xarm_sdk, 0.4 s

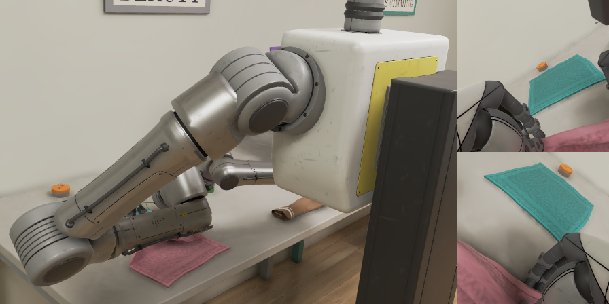R 530 -41 24, -22 5 -97, 97 14 -21, 13, tips 16 37 133, 25 67 135, 6 67 135, -11 65 131. L 490 124 96, 25 -5 -97, -96 -10 -25, 0, tips 19 -50 131, 25 -63 136, 5 -60 135, -11 -54 131. Base. Camera -419 802 667, 66 -69 -31, -71 -70 7
right.set_servo_cartesian([529.9, -40.9, 24.4, -167.9, -4.6, 97.1])
right.set_gripper_position(110)
right.move_thumb(16.4, 37.0, 133.0)
right.move_index(24.6, 66.6, 134.7)
right.move_middle(6.3, 66.7, 134.8)
right.move_ring(-11.1, 64.6, 131.4)
left.set_servo_cartesian([489.9, 124.2, 95.6, -165.7, -4.2, -85.4])
left.set_gripper_position(0)
left.move_thumb(18.8, -50.3, 131.2)
left.move_index(25.0, -62.5, 136.4)
left.move_middle(5.3, -59.7, 134.9)
left.move_ring(-10.9, -53.9, 131.1)
base.move(0.0, 0.0, 0.0)

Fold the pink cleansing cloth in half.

right.set_servo_cartesian([528.5, -41.4, 24.4, -167.9, -4.6, 97.1])
right.set_gripper_position(0)
right.move_thumb(17.8, 51.6, 129.2)
right.move_index(23.8, 57.3, 132.5)
right.move_middle(6.3, 61.3, 133.8)
right.move_ring(-11.1, 61.7, 131.4)
left.set_servo_cartesian([490.1, 124.1, 95.6, -165.7, -4.2, -85.4])
left.move_thumb(21.7, -79.8, 114.1)
left.move_index(20.7, -36.4, 124.3)
left.move_middle(5.5, -48.9, 129.6)
base.move(0.0, -0.1, 0.0)
